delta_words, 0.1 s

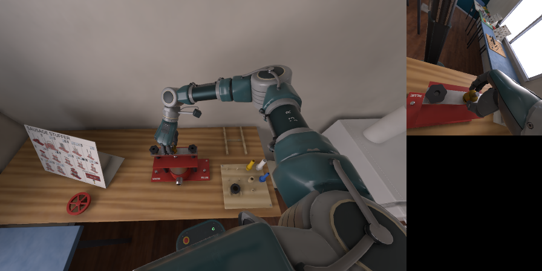R -134 558 311, 0 100 -1, -38 -1 -93, 22, tips 15 27 124, 24 64 125, 6 64 125, -9 40 60, -21 40 54. Base. Camera 839, 0 83 56, 100 0 0

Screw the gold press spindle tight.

R down 3 away 1 cw 27 close 15t502515496i499492498m500494497r499501498l500500499 B500500500
